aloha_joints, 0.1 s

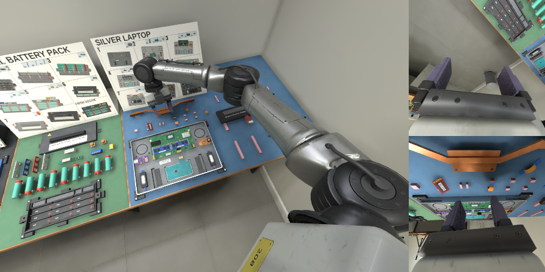R joints 74 30 -77 62 93 -101 51, 603 -234 76, -34 14 -93, -32 -95 -3, 52. L joints 125 60 -112 93 107 -98 31, 511 403 334, 0 0 -100, 0 -100 0, 94. Torso joints 302. Base. Head -48 62. Camera 203 -48 612, 31 -35 -88, -74 -67 0
[2.181, 1.046, -1.952, 1.628, 1.874, -1.710, 0.545, 1.00, 1.293, 0.532, -1.337, 1.091, 1.625, -1.763, 0.885, 0.55, 0.302, 0.000, 0.000, 0.000, -0.838, 1.081]

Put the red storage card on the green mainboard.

[2.181, 1.046, -1.952, 1.628, 1.874, -1.710, 0.545, 1.00, 1.259, 0.545, -1.281, 1.111, 1.677, -1.666, 1.242, 0.55, 0.302, 0.000, 0.000, 0.000, -0.837, 1.081]
